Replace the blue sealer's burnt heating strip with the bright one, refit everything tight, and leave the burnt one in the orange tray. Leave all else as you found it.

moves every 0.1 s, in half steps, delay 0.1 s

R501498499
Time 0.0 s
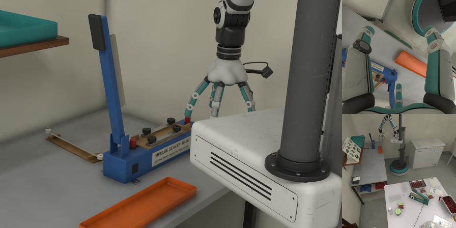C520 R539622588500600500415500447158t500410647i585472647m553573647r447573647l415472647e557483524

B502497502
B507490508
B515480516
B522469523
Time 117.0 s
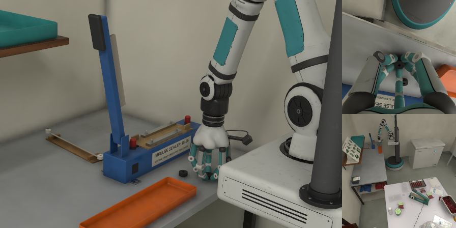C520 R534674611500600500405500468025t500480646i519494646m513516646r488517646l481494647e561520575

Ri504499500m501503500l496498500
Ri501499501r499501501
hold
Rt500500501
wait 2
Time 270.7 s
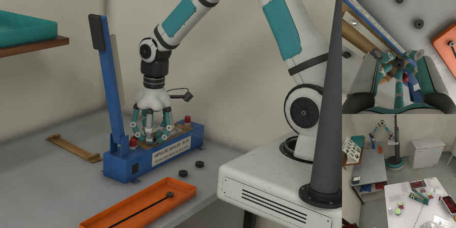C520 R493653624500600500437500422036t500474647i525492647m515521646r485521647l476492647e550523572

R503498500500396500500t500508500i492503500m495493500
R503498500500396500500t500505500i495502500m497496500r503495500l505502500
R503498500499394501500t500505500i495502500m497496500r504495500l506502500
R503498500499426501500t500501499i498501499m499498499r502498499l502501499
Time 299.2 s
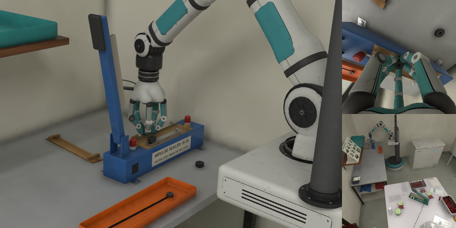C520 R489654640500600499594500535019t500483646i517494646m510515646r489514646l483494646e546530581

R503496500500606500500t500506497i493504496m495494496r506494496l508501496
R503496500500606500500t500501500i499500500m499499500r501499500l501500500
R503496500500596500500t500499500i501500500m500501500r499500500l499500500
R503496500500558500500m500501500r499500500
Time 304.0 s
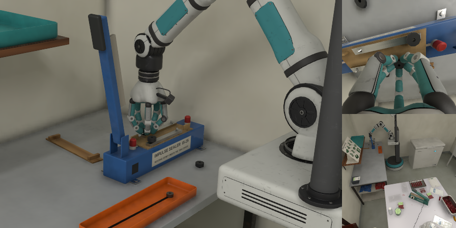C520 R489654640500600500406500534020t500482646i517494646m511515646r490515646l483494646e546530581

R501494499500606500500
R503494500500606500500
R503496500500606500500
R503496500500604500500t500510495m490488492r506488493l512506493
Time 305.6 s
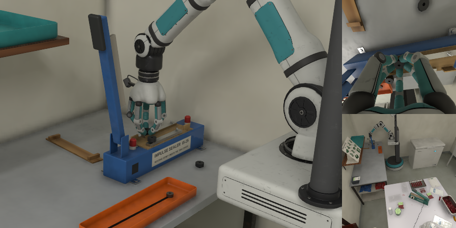C520 R489654640500600500595500468020t500482646i516492645m512514646r491516646l483497646e546530581

R501494499500536500500i495508497m490494495r499489496l510498496
R501496499500510500500t500508496i494510496m489494494r500487495l512498495
Rt500509496i493511495m488493493r500485494l514498494
Rt500510495i491509494m489490492r503485493l514500493
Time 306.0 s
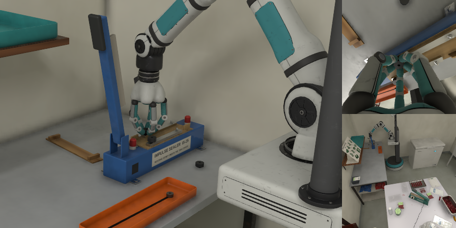C520 R489654640500600500584500445020t500482646i515492646m512513646r492516646l482497646e546530581

Rt500505498i496505497m494496497r501493497l507499497
Rt500499500i500499500m501500500r500501500l500501500
Ri501500500l499500500
Ri501500500m500501500r499501500
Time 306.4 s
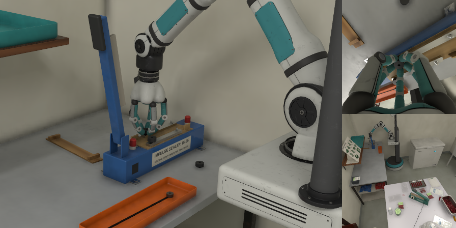C520 R489654640500600500584500445022t500481647i516491646m513514646r492518646l481497646e546530581

R503496500t500499500m500501500l499499500
Ri501500500r498501500l498499500
Rt500494500i505499500m503504500r496503500l495498500
Ri507500500m502505500r495503500l495497500
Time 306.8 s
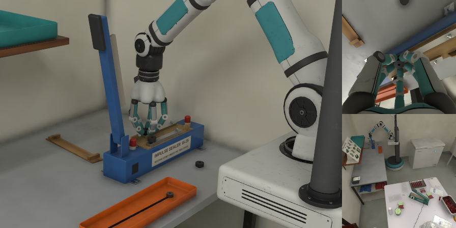C520 R489653640500600500584500445025t500480647i518491646m514515646r490519646l480497646e546529581

Ri506501500l496496500
Rm500503500r497501500
Rm500502500
hold
hold
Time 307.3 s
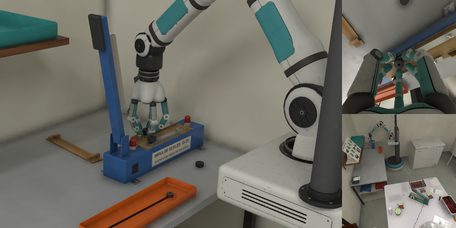C520 R489653640500600500583500445035t500474647i524492646m515521646r485521646l475493646e546529581

hold
R500484503500492500500
R501460508500480500500
R496456523500456500500
R491474540500426500500
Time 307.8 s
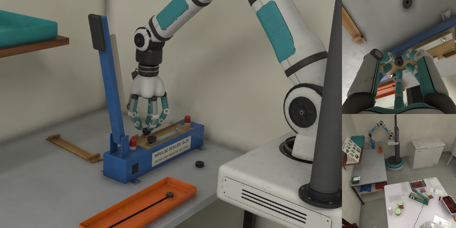C520 R489648641500600500589500454035t500474647i524492646m515521646r485521646l475493646e547529580

R489490552500406500500
R489496555500400500500
R489498555500400500500
R488498553500400500500
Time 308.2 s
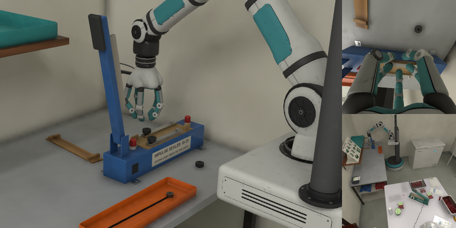C520 R486646652500600500598500520035t500474647i524492646m515521646r485521646l475493646e545532585

R488500553501400501500
R488506553501400501500
R489514552500400500500
R489522549500398500500
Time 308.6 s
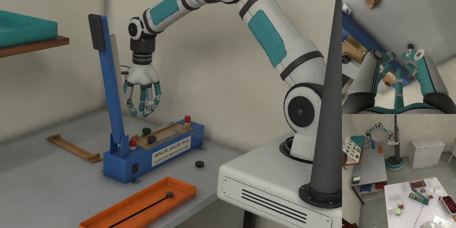C520 R483647664500600500559500581035t500474647i524492646m515521646r485521646l475493646e542540592

R491532543500396500500
R494542534501394501500
R497550524501394501500
R498554514500394500500
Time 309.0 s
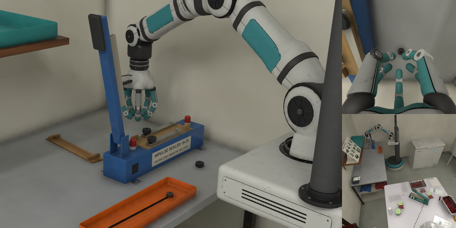C520 R481655672500600500485500599035t500474647i524492646m515521646r485521646l475493646e539549599

R499548507500408500500
R500526503501446501500
hold
hold
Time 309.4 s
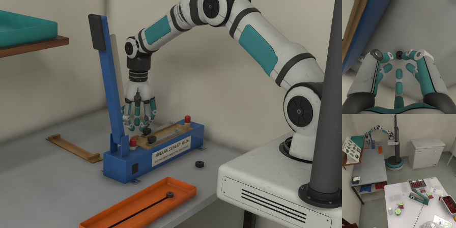C520 R480664674500600500437500578035t500474647i524492646m515521646r485521646l475493646e537555602

R501498499
hold
hold
R501498499
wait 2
R500522497
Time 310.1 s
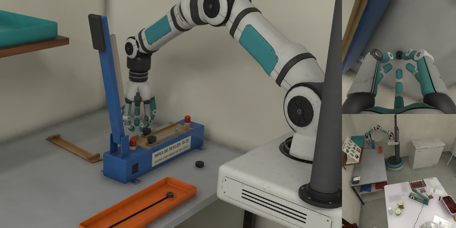C520 R480664674500600500437500578035t500474647i524492646m515521646r485521646l475493646e537555602

R498542496t500502500i500501500m499499500r500499500l501500500
R501550496t500506500i496502500m497496500r502496500l505501500
R501540499t500509500i493503500m495493500r505493500l508502500
R501524499t500505500i491503500r506492500l510503500
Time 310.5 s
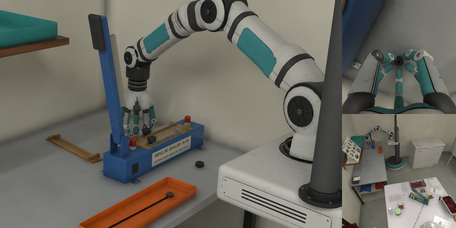C520 R480672673500600500437500578030t500478647i523493646m514519647r486519646l477493646e535559603

Rt500505500i496501500r503496500l505501500
Rt500501500i496501500m499500500r500500499l500500499
Rt500506497i493502496m494494496r505494496l508503495
Rt500511494i486505492m490487491r510486491l516506491
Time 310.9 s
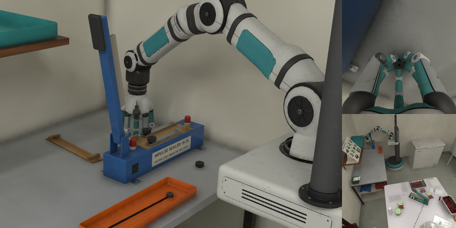C520 R480674673500600500437500578022t500482647i518494647m512516647r488516647l481494647e535560604

R503494500500496500500t500511494
R504474498500478500500i487504492
R504452498500454500500l514505492
R507442498500428500500
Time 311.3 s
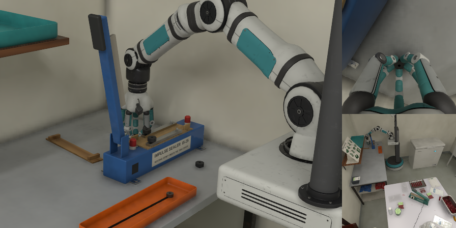C520 R480671673500600500429500570019t500483646i517495646m512514646r489515646l483494646e535559603

R510444495499410499500t500511494i485504491m488486490r510485490l516506491
R515446495500402500500t500513493i483505490m487485489r511484489l517507490
R519448493500400500500t500514491i481505488m486483487r512482487l519508487
R526450491500400500500t500514492l519508488
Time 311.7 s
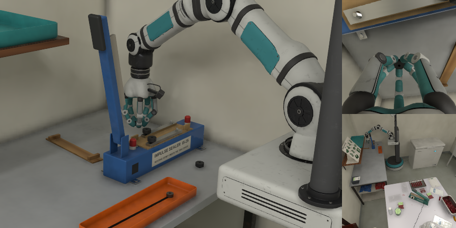C520 R482659673500600500401500512019t500484646i517495646m511514646r489515646l483494646e538552601

R532454488500400500500
R537460485500400500500i482505489m486484487r513482487
R543466485500400500500
R546474484501400499500
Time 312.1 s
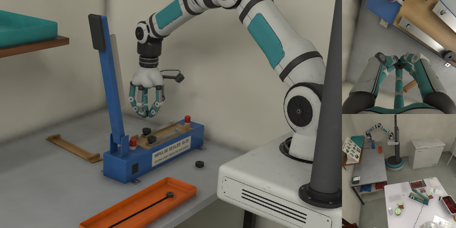C520 R489650670500600500419500442019t500484646i516495645m511514646r489515646l483494646e543543597

R548480481501400499500
R550484480499400499500
R551486481499400499500
R553490483500398500500l518509488
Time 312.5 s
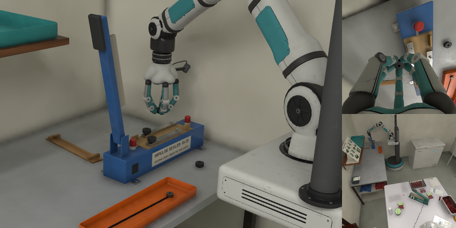C520 R499646666500600500479500402019t500484646i516495645m511514646r489515646l483494646e549536592

R550494483500406500500
R532496488500442500500
R512498495500478500500
Rt500511494i485504491m487487490r511484489l515508491
